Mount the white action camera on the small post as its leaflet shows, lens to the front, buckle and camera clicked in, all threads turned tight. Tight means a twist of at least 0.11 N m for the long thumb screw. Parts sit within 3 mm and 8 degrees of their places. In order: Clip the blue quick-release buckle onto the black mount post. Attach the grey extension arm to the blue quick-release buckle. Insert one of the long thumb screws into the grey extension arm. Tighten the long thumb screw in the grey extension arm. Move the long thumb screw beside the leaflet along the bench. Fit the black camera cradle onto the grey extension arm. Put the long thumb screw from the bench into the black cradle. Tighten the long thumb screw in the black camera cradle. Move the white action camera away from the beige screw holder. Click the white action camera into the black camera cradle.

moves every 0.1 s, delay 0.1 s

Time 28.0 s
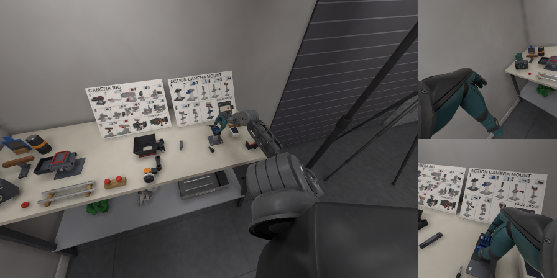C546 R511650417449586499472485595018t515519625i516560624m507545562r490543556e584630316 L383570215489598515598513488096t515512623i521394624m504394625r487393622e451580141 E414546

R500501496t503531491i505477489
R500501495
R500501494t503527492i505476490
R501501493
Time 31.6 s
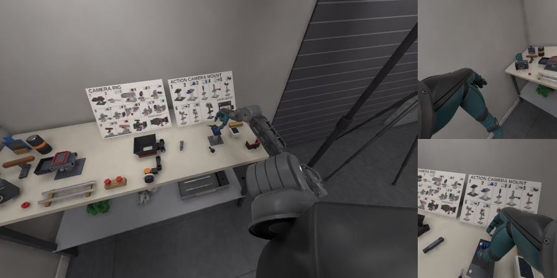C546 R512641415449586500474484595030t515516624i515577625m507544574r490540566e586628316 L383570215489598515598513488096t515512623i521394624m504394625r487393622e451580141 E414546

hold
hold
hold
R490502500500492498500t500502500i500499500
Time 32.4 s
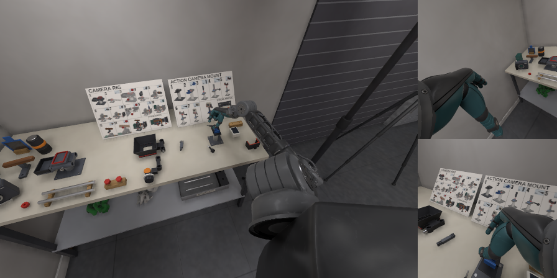C546 R503642415454588488449485585021t515522624i516572625m507544574r490540565e585625324 L383570215489598515598513488096t515512623i521394624m504394625r487393622e451580141 E414546

R455517500501466494500t500499500i500501500m499500500r500500501
R455519499501466494500m500500502
R454522499501467494500m500500502
R454525498502467494500i499504501m500500501
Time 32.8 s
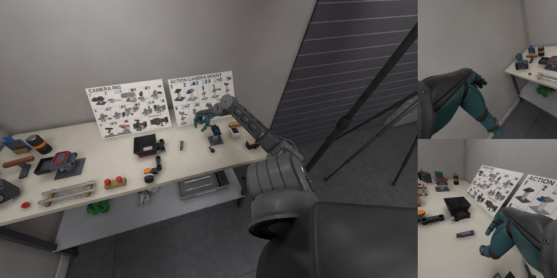C546 R485650414472592472415490552018t515524624i516570625m506544574r490540566e573619341 L383570215489598515598513488096t515512623i521394624m504394625r487393622e451580141 E414546

R455526498501467495500
R460525498501470495500
R466522499501476496500
R476518499501482497500
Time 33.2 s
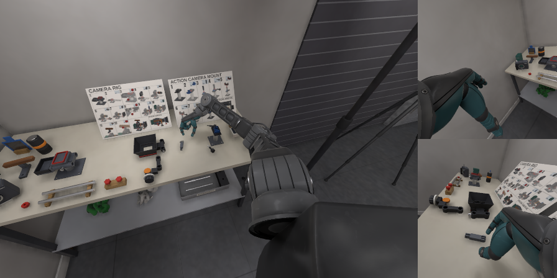C546 R469660413494593465401497510022t515521624i515573626m506544574r490540566e551611356 L383570215488598515598513488096t515512623i521394624m504394625r487393622e451580141 E414546

R484513499501488498500
R492507499501494498500
R497503500501498499500
hold
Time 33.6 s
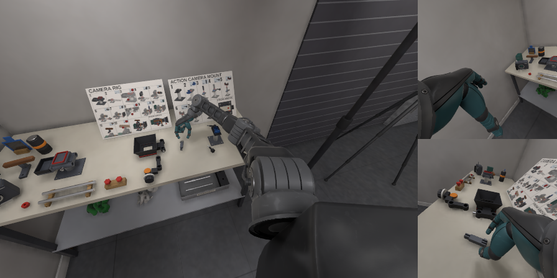C546 R464664413501594465400500496022t515521624i515573626m506544574r490540566e536607360 L383570215488598515598513488096t515512623i521394624m504394625r487393622e451580141 E414546

hold
hold
R498503493
R496507487
R495512481500499500500
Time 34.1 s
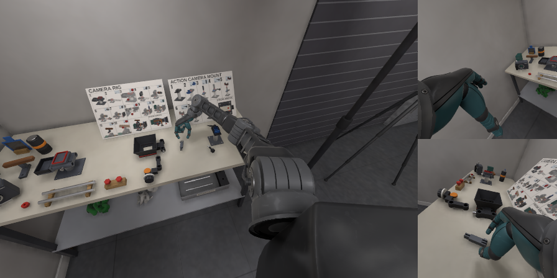C546 R463665412501594466400500496022t515521624i515573626m506544574r490540566e536608360 L383570215489598515598513488096t515512623i521394624m504394625r487393622e451580140 E414546

R495515481
R497516486
R499515492
R500510496
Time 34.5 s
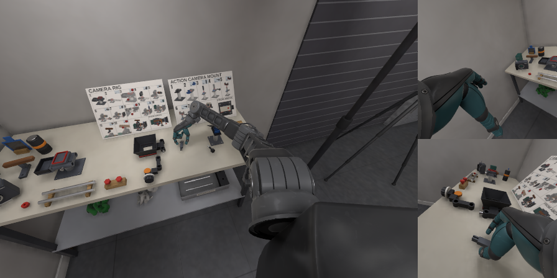C546 R461670405502594466400500495022t515521624i515573626m506544574r490540566e540612357 L383570215489598515598513488096t515512623i521394624m504394625r487393622e451580141 E414546

R500505499
R500502500
hold
hold
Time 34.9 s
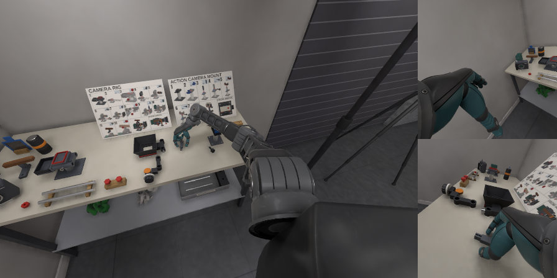C546 R461673404502594466400500495022t515521624i515573626m506544574r490540566e539614357 L383570215489598515598513488096t515512623i521394624m504394625r487393622e451580141 E414546

hold
R499500499t500505500i500494500
hold
Ri500494500
Rt500504500i500494499
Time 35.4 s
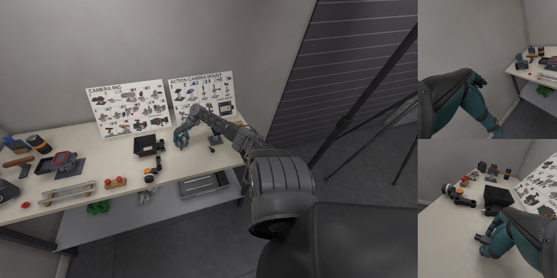C546 R461673404502594466400500495016t515525624i515568626m506544574r490540566e540614356 L383570215489598515598513488096t515512623i521394624m504394625r487393622e451580141 E414546

Ri500494500
Rt500503500i500494500
Rt500504500
Rt500504500i501494500
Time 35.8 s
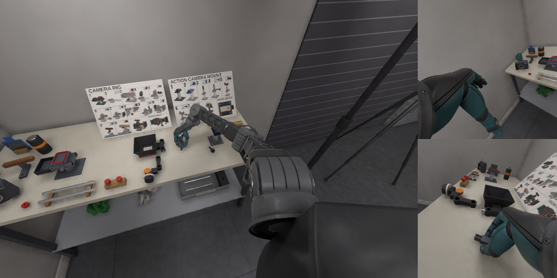C546 R461673404502594466400500495009t515529624i515562626m506544574r490540566e540614356 L383570215489598515598513488096t515512623i521394624m504394625r487393622e451580141 E414546

Rt500504500i501494500
Rt500501500i501496500
Rt500506498i501493497m500500499r500500499
Rt501514496i502487495m500500497r500500497
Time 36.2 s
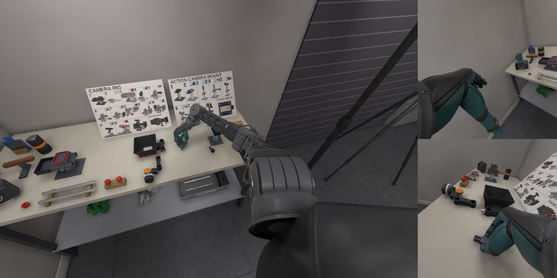C546 R461673404502594466400500495006t515530625i516558626m506544574r490540566e540614356 L383570215489598515598513488096t515512623i521394624m504394625r487393622e451580141 E414546

Rt502520493i503483492
Rt502519494m500500497r500500497
Rt502519494i503482493m500500497r500500497
R500492500m500500497r500500497
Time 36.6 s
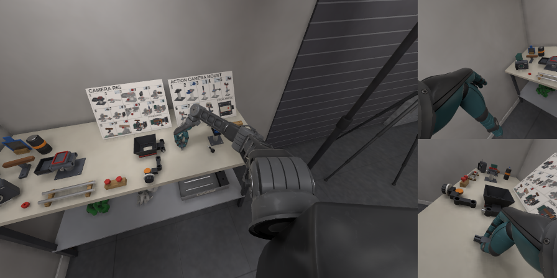C546 R461673404502594466400500495004t515532624i517557625m506544571r490540563e540614356 L383570215489598515598513488096t515512623i521394624m504394625r487393622e451580141 E414546

R501478500501500500500m500500497r500500497e513491504
R507464501507499501500e527494501
R519455503517498502500m500500497r500501497e541501493
R529453503524497504500e550506485
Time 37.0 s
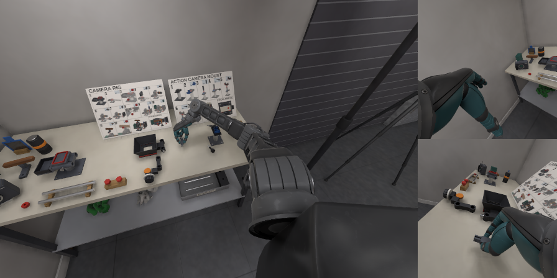C546 R463663404501596472400499494004t515532624i517557626m506544568r490540560e545612357 L383570215489598515598513488096t515512623i521394624m504394625r487393622e451580140 E414546

R534454503529496505500
R536458504531496505500t503518494m500500497r500501498
R536463504532496505500
R537470503531496504500
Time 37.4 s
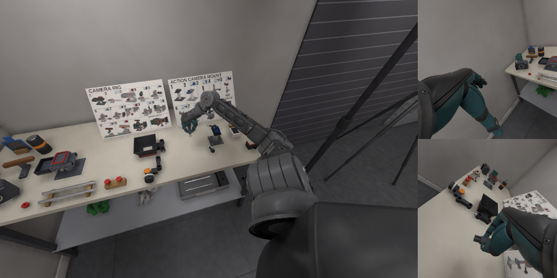C546 R476645407494599513401495488004t515532624i517557626m506544565r490542557e565615350 L383570215489598515598513488096t515512623i521394624m504394625r487393622e451580140 E414546

R536478503531496504500m500501499r499501499
R536484504532496505500
R536491504532496505500
R537498504532496505500
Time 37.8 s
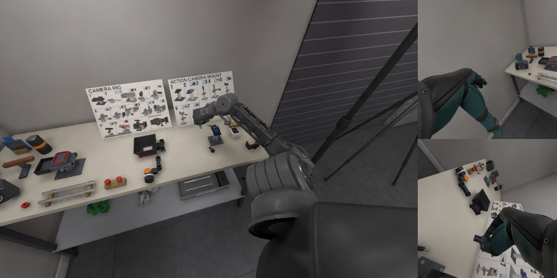C546 R490636410485583554402495480004t516532624i517557626m506545563r489543556e580620335 L383570215489598515598513488096t515512623i521394624m504394625r487393622e451580140 E414546

R537505505532496505500
R534510505530496504500
R530513505526496504500e514506459
R524512505521497503500e510503469
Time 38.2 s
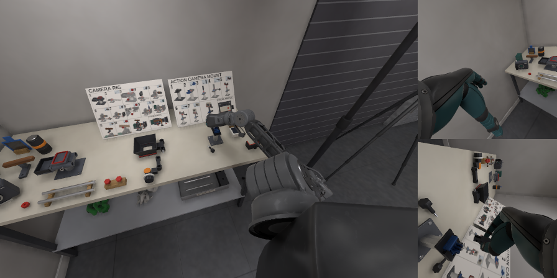C546 R504636413476552582404498473004t516532624i517557626m506545563r489543556e588627314 L383570215489598515598513488096t515512623i521394624m504394625r487393622e451580141 E414546

R518510504516498502500e503505477
R510507502510499501500e498507485
R504504501505499501500e498504493
hold
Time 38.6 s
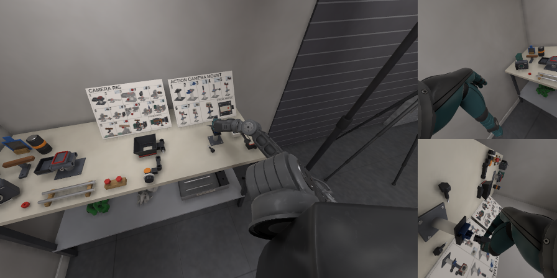C546 R510639415473535590404501471004t516532624i517557626m506545563r489543556e590629304 L383570215489598515598513488096t515512623i521394624m504394625r487393622e451580141 E414546

hold
hold
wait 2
R500501500500501502500
R499502500500501504500
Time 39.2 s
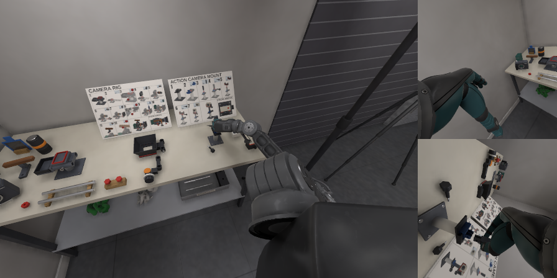C546 R510639415472534590405500470004t516532624i517557626m506545563r489543556e590629303 L383570215489598515598513488096t515512623i521394624m504394625r487393622e451580141 E414546

R499502500500501504500
R499502500500500503500
R500503500500500502500
R500505500
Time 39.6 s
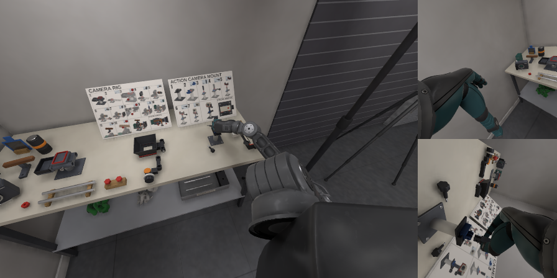C546 R510640415472533590404496471004t516532624i517557626m506545563r489543556e588631302 L383570215489598515598513488096t515512623i521394624m504394625r487393622e451580141 E414546

R500506500
R500506500t503519494
R500506500
R500506500
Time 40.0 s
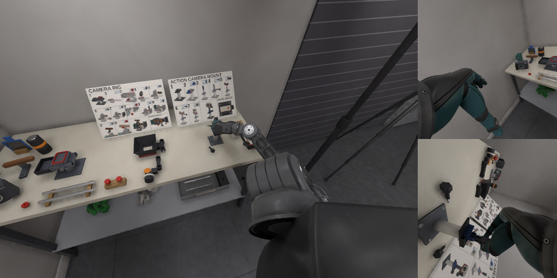C546 R510642415471532590404495471004t516532624i517557626m506545563r489543556e587632301 L383570215489598515598513488096t515512623i521394624m504394625r487393622e451580141 E414546

R500506500
R500505500
R500505500
R500505500
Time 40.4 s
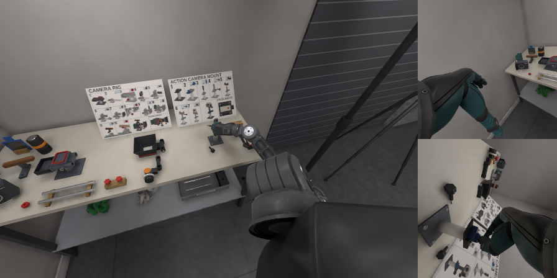C546 R510644415471532590404495471004t516532624i517558626m506545563r489543556e586633300 L383570215489598515598513488096t515512623i521394624m504394625r487393622e451580141 E414546

hold
R500499500
R500499500t505518494
hold
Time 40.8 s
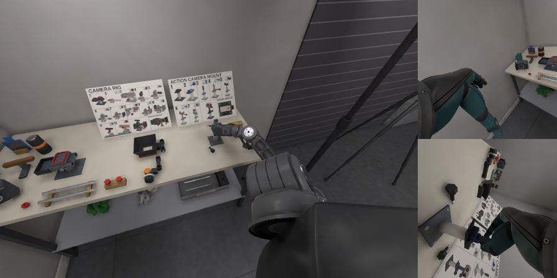C546 R510645415471532590404495471004t515532624i517558626m506545563r489543556e586634300 L383570215489598515598513488096t515512623i521394624m504394625r487393622e451580141 E414546

hold
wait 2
Rt502510497i501490497
Rt500501500i500499500
Rt500498500i500502500
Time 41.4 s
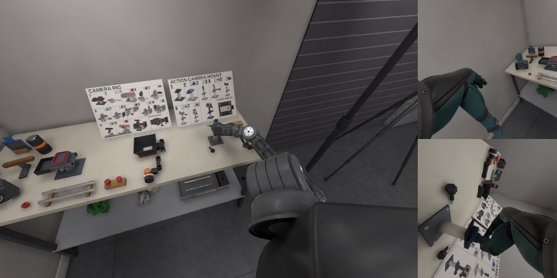C546 R510645415471532590404495471004t516532624i517558626m506545563r489543556e586633300 L383570215489598515598513488096t515512623i521394624m504394625r487393622e451580141 E414546

Rt500496500i500504500
Rt500491499i499511499m500500502r500499502
Rt500491500m500498504r500499505
Rt499496500m500499504r500499506
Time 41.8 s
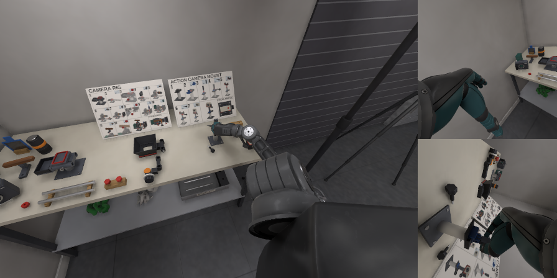C546 R510645415471532590404495471011t516528624i516563626m506545563r489543556e586633300 L383570215489598515598513488096t515512623i521394624m504394625r487393622e451580141 E414546

Rt499500500i499502500m500499507r501499505
Rm500500506r501499505
Rm500500506r500499504
Rm500500502r500499503
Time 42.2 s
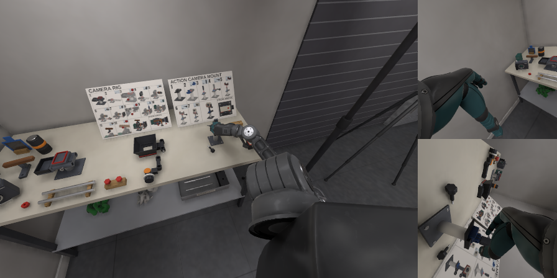C546 R510645415471532590404495471018t515524624i515570625m506543571r490541563e586633300 L383570215489598515598513488096t515512623i521394624m504394625r487393622e451580141 E414546

Rm500500502
hold
R500500498t500495500i500505500
R504496488
R507491477499501500500t500495500i500505500
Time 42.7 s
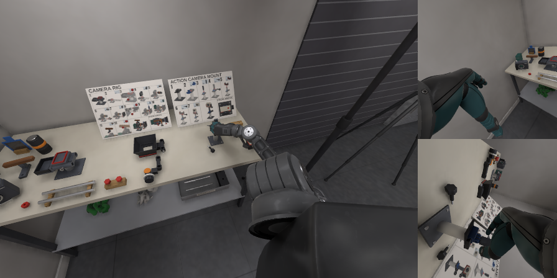C546 R510645415471532590404495471019t515523624i515571625m506543574r490540566e586633300 L383570215489598515598513488096t515512623i521394624m504394625r487393622e451580141 E414546

R507487474493503501500
R504485479487506503500
R501484487483508504500
R499487490481510504500
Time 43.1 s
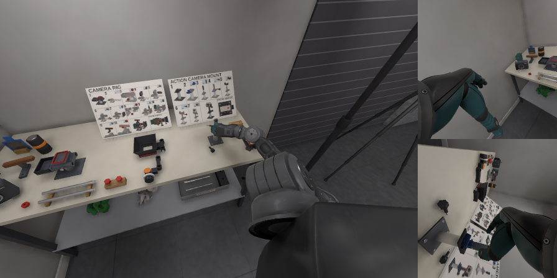C546 R512640405475542587403490478026t515519624i515575625m506543574r490540566e592630294 L383570215489598515598513488096t515512623i521394624m504394625r487393622e451580141 E414546

R497490492480512504500e498501506
R496491494480514504500e490509507
R496493496479517505500e483515508
R496495496478520506500e479517510
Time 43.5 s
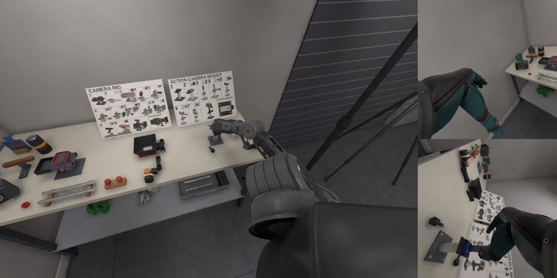C546 R512636402487564576402481499026t515518624i515575625m506543574r490540566e592629296 L383570215489598515598513488096t515512623i521394624m504394625r487393622e451580141 E414546

R496497496478522507500e475518510
R496498496479524507500e473518511
R496501496480525507500e471518511
R496502496482526507500e470517510
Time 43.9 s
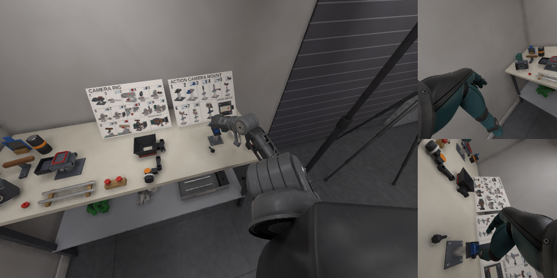C546 R511636400501583555409478535026t515518624i515576625m506543574r490540566e583636300 L383570215488598515598513488096t515512623i521394624m504394625r487393622e451580141 E414546

R497504496483526507500e469516508
R497506497484527507500
R497508497486528507500
R498509496487529507500
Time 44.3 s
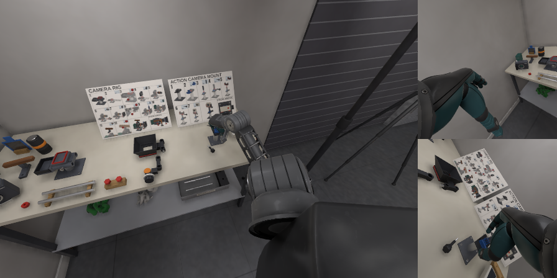C546 R511638398508594532431482570026t515518624i515576625m506543574r490540566e570643303 L383570215488598515598513488096t515512623i521394624m504394625r487393622e451580141 E414546

R498510496489529508500
R498511496490529508500
R499513496491530507500
R499514496492530506500
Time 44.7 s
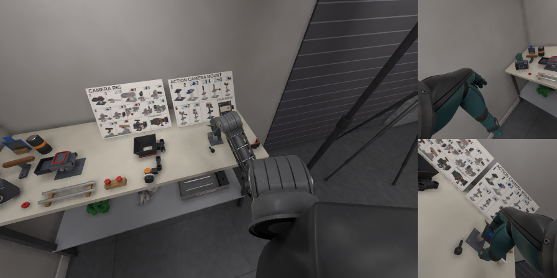C546 R510642396506599514467488594026t515518624i515576625m506543574r490540566e557647303 L383570215488598515598513488096t515512623i521394624m504394625r487393622e451580141 E414546

R499515496494531506500
R498515496496531506500
R499517495497531506500
R499518495498531506500
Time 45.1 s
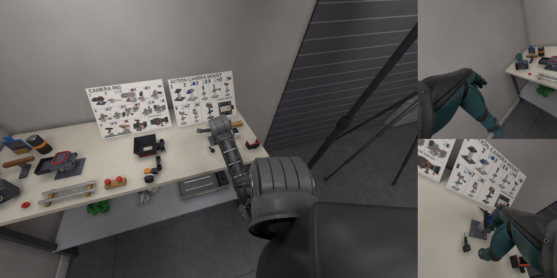C546 R509649394500600505511495599026t515518624i515576625m506543574r490540566e545650300 L383570215488598515598513488096t515512623i521394624m504394625r487393622e451580141 E414546

R499519495499531505500
R498519495500531505500
R498520494501531504500e476500489
R499520494502531504500e485500493
